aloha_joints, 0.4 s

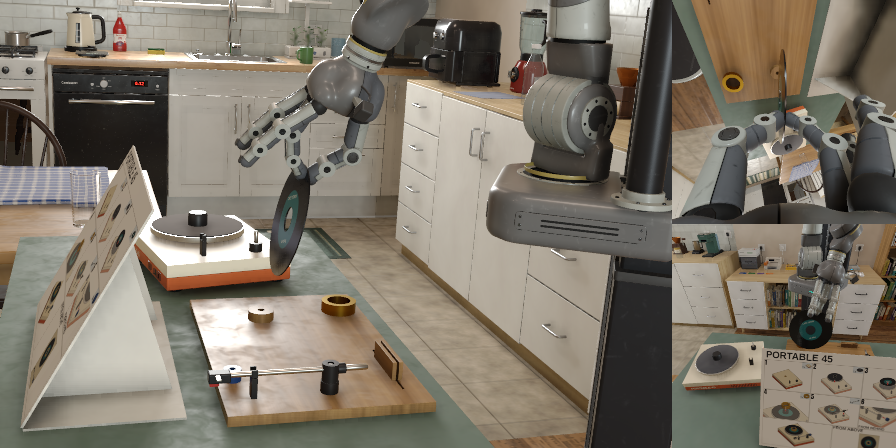R joints -45 0 2 129 -43 47 28, 420 263 262, 40 -5 -92, 80 50 32, 0, tips 0 -10 175, 30 98 175, 0 8 177, -30 98 175. Torso joints 759. Camera 40 1506 517, 25 -93 -25, -96 -27 6
[-0.794, 0.008, 0.043, 2.248, -0.746, 0.824, 0.482, 0.00, 0.000, -0.010, 0.175, 0.030, 0.098, 0.175, 0.000, 0.008, 0.177, -0.030, 0.098, 0.175, 0.759]

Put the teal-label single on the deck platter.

[-0.647, 0.024, -0.076, 2.268, -0.683, 0.511, 0.387, 0.00, 0.000, 0.013, 0.162, 0.030, 0.098, 0.175, 0.000, -0.028, 0.154, -0.030, 0.098, 0.175, 0.759]
